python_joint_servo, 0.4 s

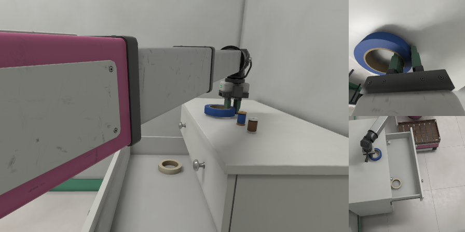R joints 33 95 229 263 0 -95 -33, 800 -564 339, 0 -1 -100, 0 -100 1, 21. Camera 31 -275 501, 97 -10 -24, -9 -99 5
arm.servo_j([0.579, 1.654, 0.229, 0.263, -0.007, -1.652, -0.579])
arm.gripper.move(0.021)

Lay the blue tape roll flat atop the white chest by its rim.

arm.servo_j([0.579, 1.649, 0.229, 0.263, -0.006, -1.647, -0.580])
arm.gripper.move(0.055)
